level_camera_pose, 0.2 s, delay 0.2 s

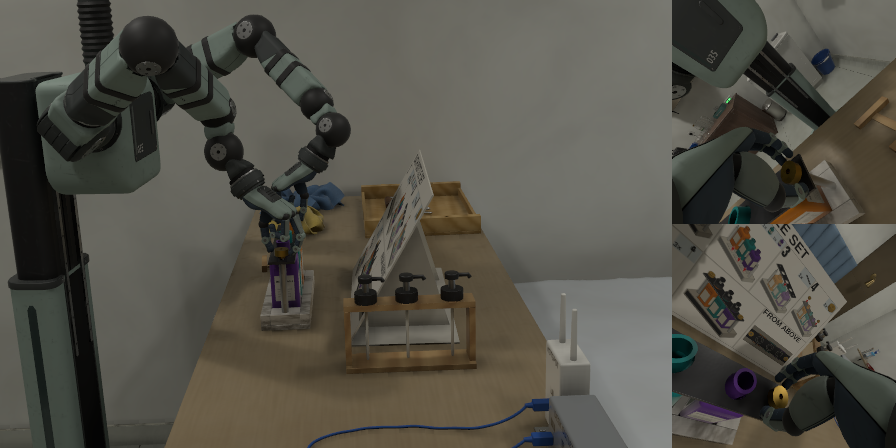R -119 449 1544, 0 100 1, 92 1 -38, 33, tips 13 17 104, 20 62 105, 5 63 105, -8 34 55. L -117 451 1773, -1 100 1, 99 1 15, 33, tips 13 -16 104, 20 -62 105, 5 -62 105, -8 -34 55. Base. Camera 603, -1 26 97, 100 5 0
R470612636500600501592501462033t500500500i500500500m500500500r500500500 L471613693499600501599501515033t500500500i500500500m500500500r500500500 B500500500

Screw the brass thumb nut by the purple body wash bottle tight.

R470612635499600501597501523033i501500499 L470612693499600500571500570033
